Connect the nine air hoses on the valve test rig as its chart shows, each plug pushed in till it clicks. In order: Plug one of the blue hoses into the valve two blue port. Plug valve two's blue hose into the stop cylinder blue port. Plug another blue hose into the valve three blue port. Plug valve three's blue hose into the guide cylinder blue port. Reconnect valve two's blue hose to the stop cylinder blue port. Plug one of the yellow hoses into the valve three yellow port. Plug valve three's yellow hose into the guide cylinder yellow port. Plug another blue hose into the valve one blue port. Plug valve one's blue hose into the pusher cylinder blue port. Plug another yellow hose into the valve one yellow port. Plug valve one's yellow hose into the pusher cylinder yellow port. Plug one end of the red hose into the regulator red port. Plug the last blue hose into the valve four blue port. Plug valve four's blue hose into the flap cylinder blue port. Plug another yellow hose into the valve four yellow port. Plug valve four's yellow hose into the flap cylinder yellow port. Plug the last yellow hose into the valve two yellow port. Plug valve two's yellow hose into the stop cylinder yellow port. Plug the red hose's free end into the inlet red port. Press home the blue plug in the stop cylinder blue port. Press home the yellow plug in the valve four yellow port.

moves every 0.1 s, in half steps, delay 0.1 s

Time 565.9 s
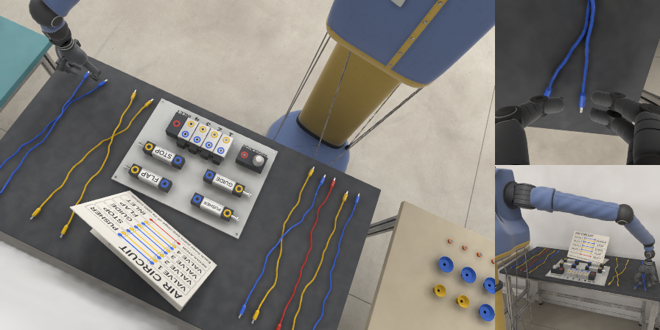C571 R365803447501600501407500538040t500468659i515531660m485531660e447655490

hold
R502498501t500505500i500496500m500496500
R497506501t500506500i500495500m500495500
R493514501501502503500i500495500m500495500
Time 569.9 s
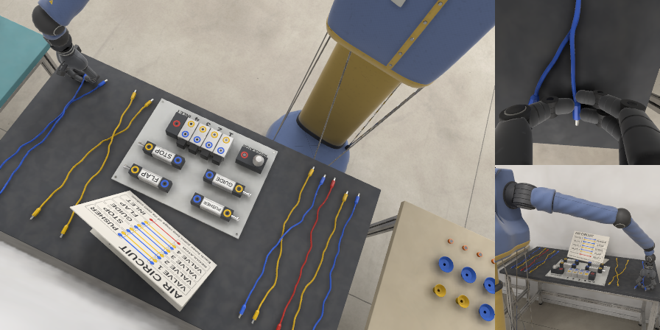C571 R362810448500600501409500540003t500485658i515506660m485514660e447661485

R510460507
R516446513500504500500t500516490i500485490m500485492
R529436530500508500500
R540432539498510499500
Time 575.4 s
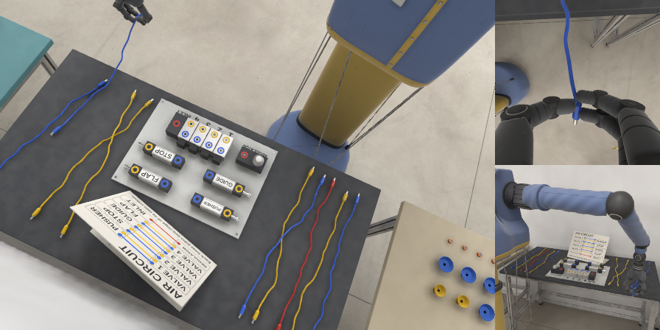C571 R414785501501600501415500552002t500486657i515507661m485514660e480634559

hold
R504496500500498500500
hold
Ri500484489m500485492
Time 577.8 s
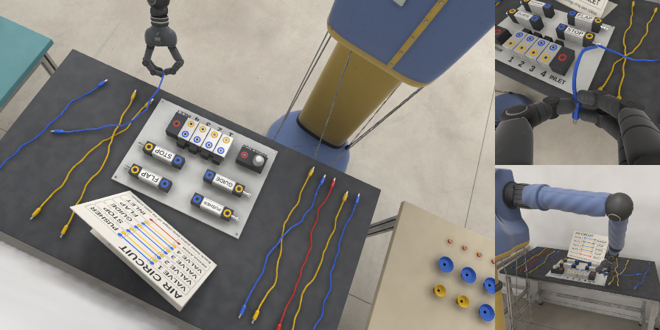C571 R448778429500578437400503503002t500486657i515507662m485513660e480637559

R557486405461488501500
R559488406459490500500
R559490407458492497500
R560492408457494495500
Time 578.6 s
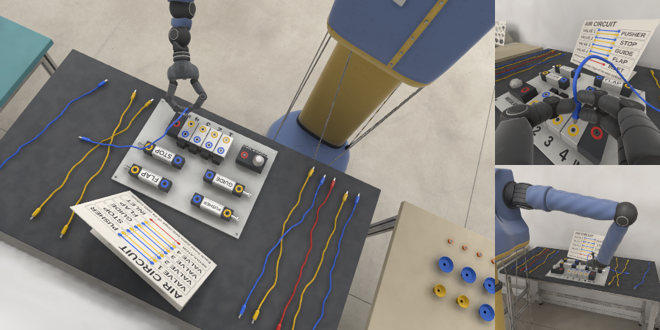C571 R471775390510533406401507491002t500486657i515507662m485513660e459651526

R562512420458504491500
R564520425462506493500
R562526435474504495500
R556530450e511588453
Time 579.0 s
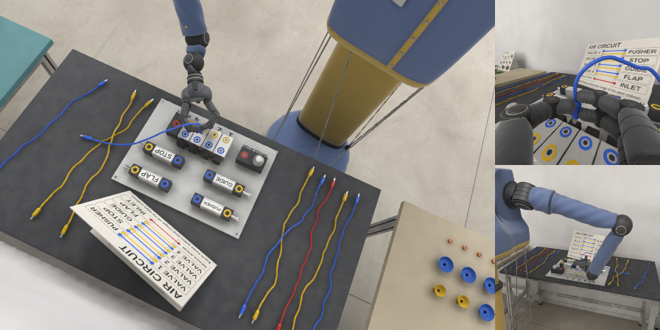C571 R483779374510509401401510491002t500486657i515507662m485513660e453673503

R544532467496502500500e517568485
R530530485e517550501
R518518494e512530503
hold
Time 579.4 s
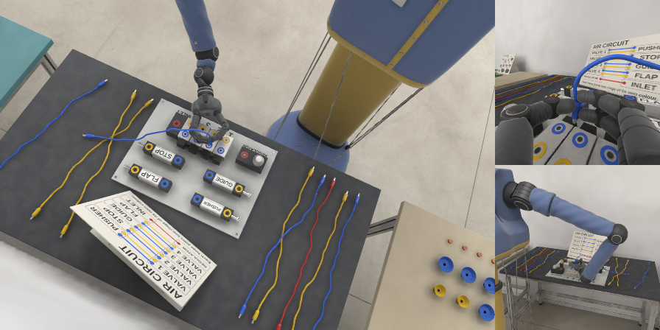C571 R490785369510507401401510491002t500486657i515507662m485513660e456683501

hold
hold
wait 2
R502498501
hold
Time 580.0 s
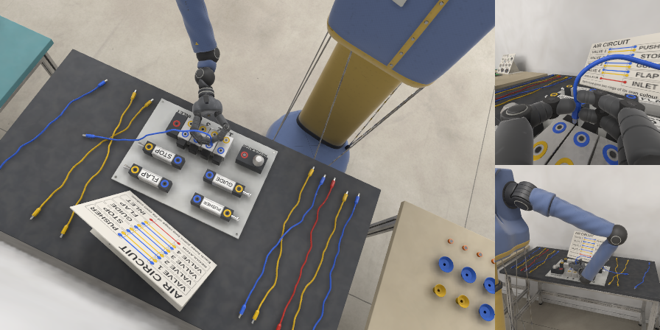C571 R490785369509507401401510491002t500486657i515507662m485513660e457683501

hold
hold
R501502503502500510500
R500506506504500517500e503500512
R499508508503500519500
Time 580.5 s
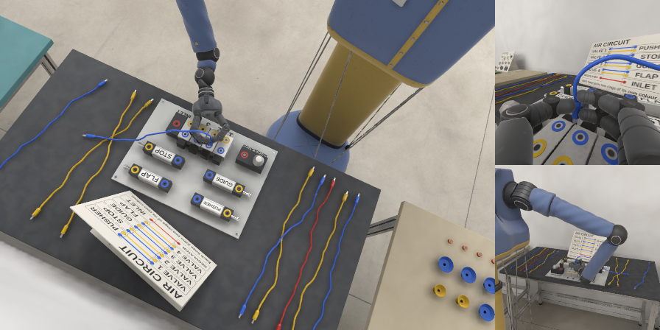C571 R489786369509509401400505491002t500486658i515507662m485512660e457683502

R499508508503500519500e506502518
R498506506505500519500
R500508506506500518500
R500508504502500512500
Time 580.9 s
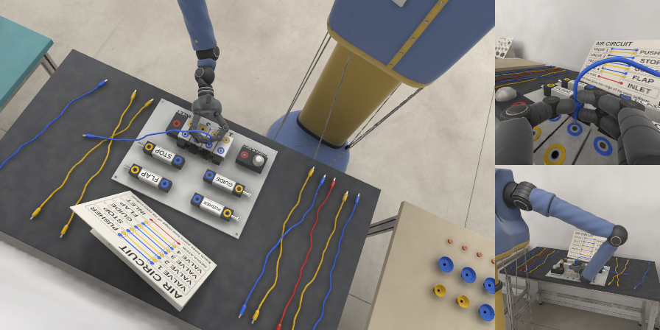C571 R489788371508513401401492491002t500486658i515507662m485513660e457682505

R501510503
R502512501
R503510499
R504510500
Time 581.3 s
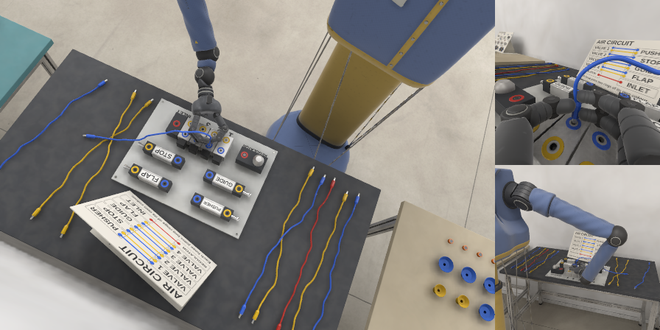C571 R488791371507513401401491491002t500486658i515507662m485512659e458684504

R503512499
R503516499
R503516499
R502520501
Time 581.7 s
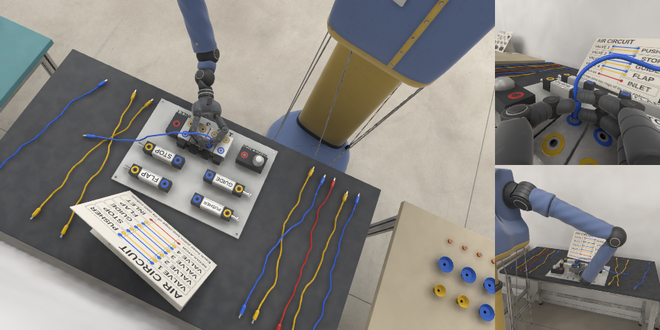C571 R488793371507513401401491491001t500486657i515507662m485512659e458686503

R502522501
R503520499
hold
hold
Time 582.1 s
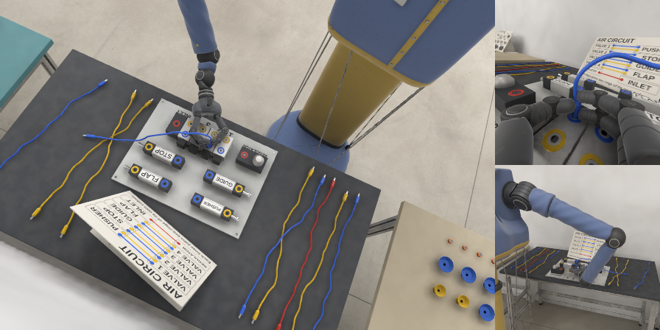C571 R489794371507513401401491491002t500486657i515507662m485512659e458687502

hold
R503508499
R503502499
R501498498
R501496498e499500493
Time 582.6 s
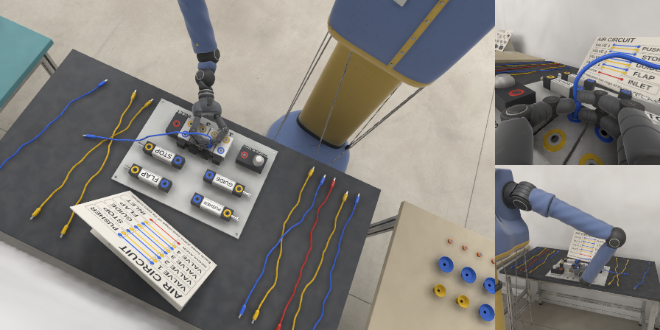C571 R489794371507514401401491491002t500485657i515507662m485512659e458686503

hold
hold
R503496499
hold
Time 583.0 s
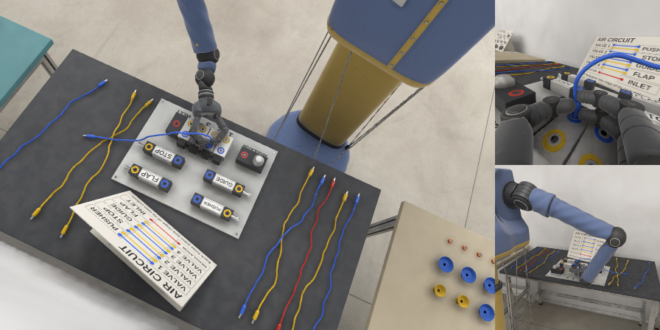C571 R489794371507513401401491491002t500485657i515507662m485512659e458686502

hold
R501500498
R501504498
hold
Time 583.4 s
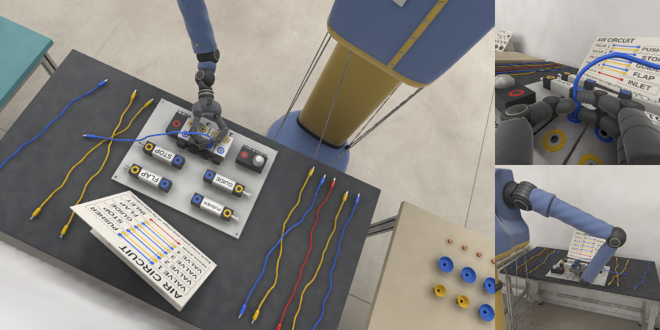C571 R489794371507513401401491491002t500485657i515507662m485512659e458686502

Rm500486493
Rt500511494i500490492m500492496
Rt500499499i500505496m500502499
R503502499t500492501i500513498m500510501
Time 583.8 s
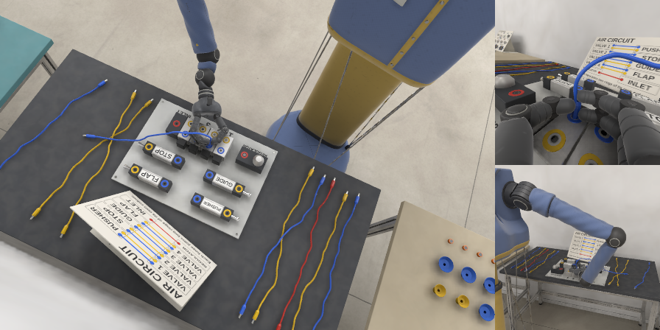C571 R489794371507513401401491491004t500485657i515510662m485513659e458686502

R503502499t500491502i500513498m500511501
Rt500491503i500511499m500510502
Rt500496501i500505500m500506501
Rt500499500i500501500
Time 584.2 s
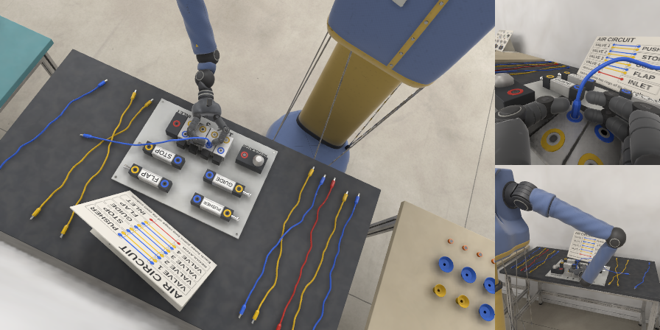C571 R488794371507513401401491491026t500475659i515523660m485523660e458687502

R503496503t500500499i500501500m500503500
R502492510i500501500
R500484520m500499500
R499478539
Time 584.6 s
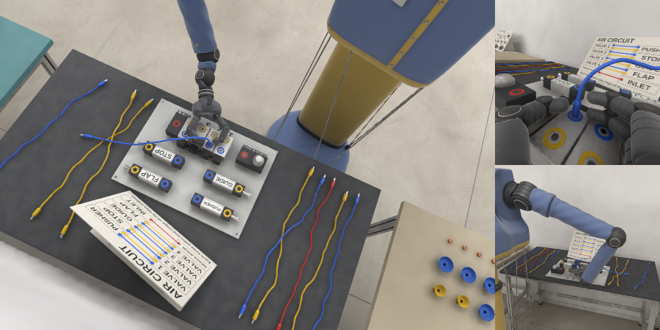C571 R488793373507513401401491492027t500475658i515524660m485526660e458685504

R498472556
R498464571i500499500
R494458576500500500500t500495500i500504500m500504500
R479454550502498501500t500488502i500512503m500512503e500444546
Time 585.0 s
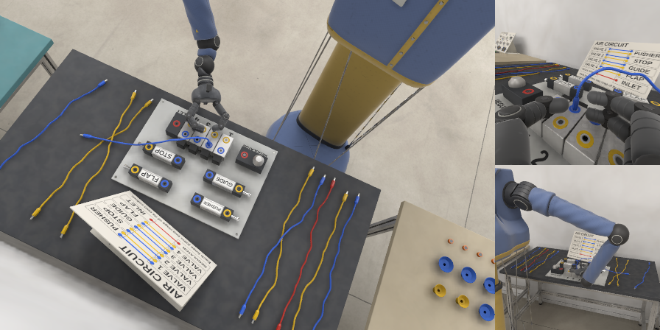C571 R487786387507514401401491492028t500474658i515524660m485525660e459676515

R464454513504496502500t500486506i500514506m500514506
R454460491511490511500
R450470490520484519500
R448476493524482525500
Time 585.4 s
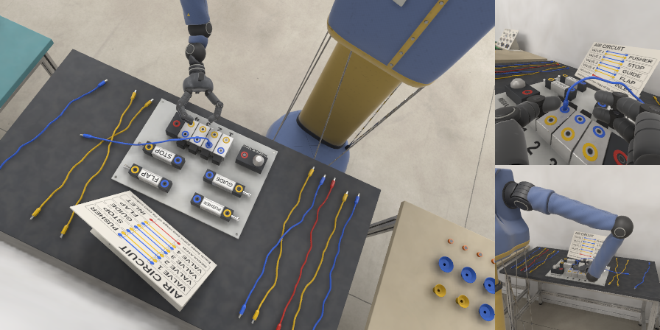C571 R478779388511522403402485485055t500460664i515538666m485538666e459663523

R450480496525482528500
R450484496525480528500
R448486495525480528500
R446488495525482528500
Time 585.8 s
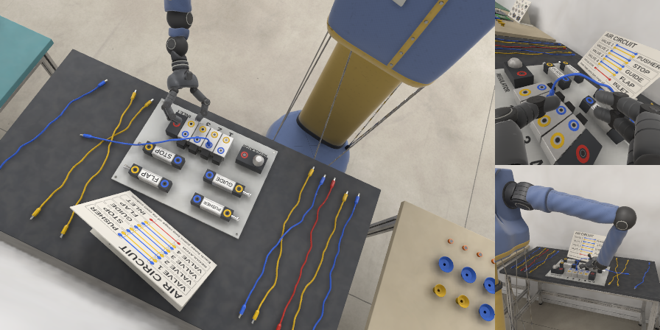C571 R467777387517541410410470469056t500460664i515538666m485539666e460652529

R446490495525482528500
R445492492525482528500
R445492492525482528500
R442494493525482528500
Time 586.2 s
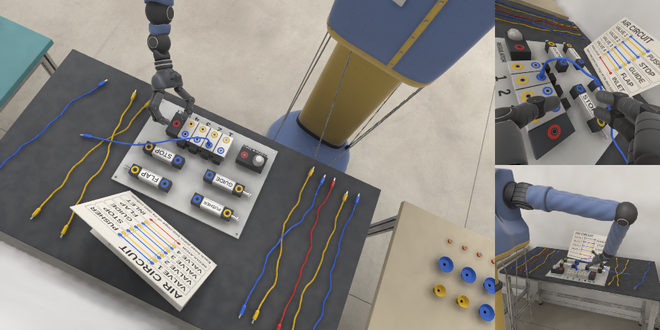C571 R455777386518558421422460452056t500460664i515538666m485539666e460647530

R442496493525482528500
R440498492527482529500
R438498491527482529500
R437500491528482527500e474494448
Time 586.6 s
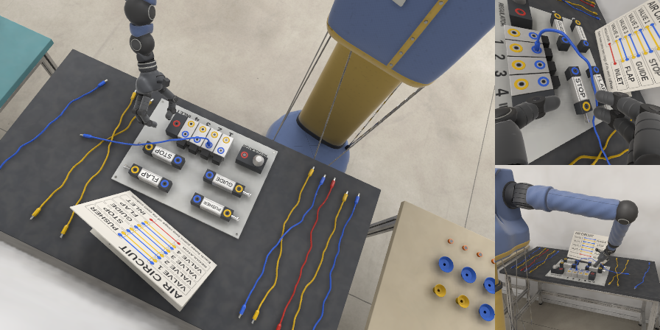C571 R442777385514574435438455436056t500460664i515538666m485539666e458646526

R434504492529482525500
R429504489529480525500
R426508490529480525500
R426512490529482523500
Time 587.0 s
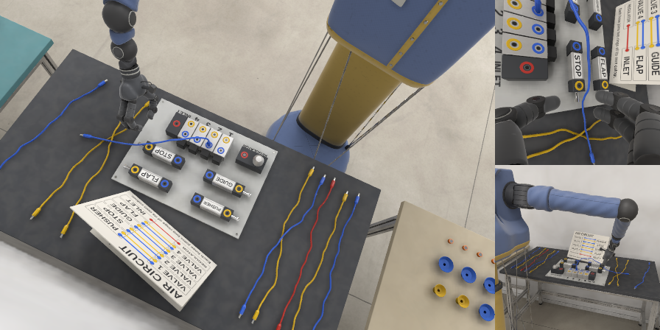C571 R427779384508587451455460420056t500460664i515538666m485539666e452645514

R422512489531482524500
R418516489532482522500
R414520488533482518500e471498379
R411526491535480515500e473498363
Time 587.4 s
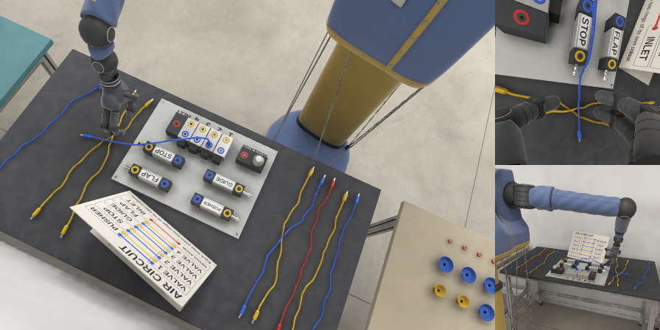C571 R409783383501596472472473408056t500460664i515538666m485539666e446645494

R405530488534480512500
R404536490534482508500
R407540489533482503500e499554339
R421544493525488502500e507574364
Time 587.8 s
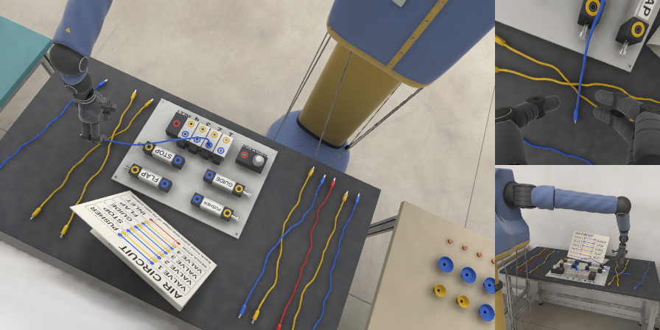C571 R388790382499600494486494401056t500460664i515538666m485539666e443649465

R442552499514494502500
R462548503506498502500
R481540503
R496526505
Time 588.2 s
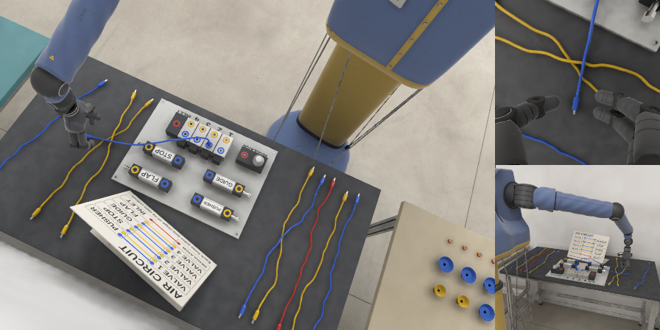C571 R378800382500600501489501401056t500460664i515538666m485539666e445659451

hold
hold
hold
R492510514499510502500
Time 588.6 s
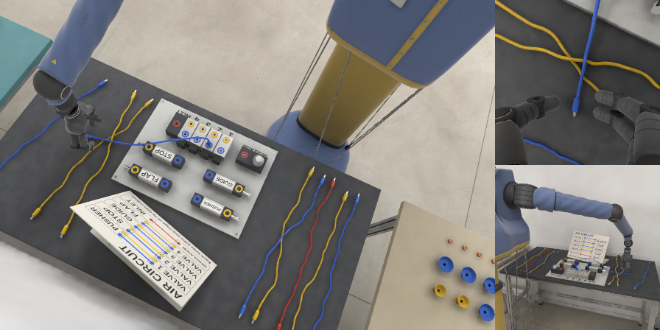C571 R378802382499600500489500401056t500460664i515538666m485539666e445660451

R485520526499516502500
R488526523500514500500
R497522507
R504518502
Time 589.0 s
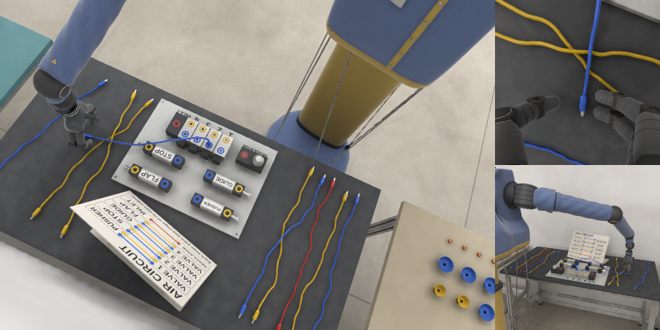C571 R376807386499600500481500402056t500460664i515538666m485539666e446664450

R504512502
R504504500
R505500498
R501496492
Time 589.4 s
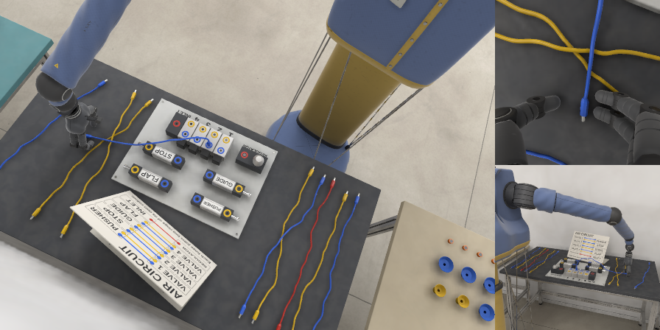C571 R376809386499600500481500402056t500460664i515538666m485539666e447665449

R501496483
R500496478
R499496478
R499496478
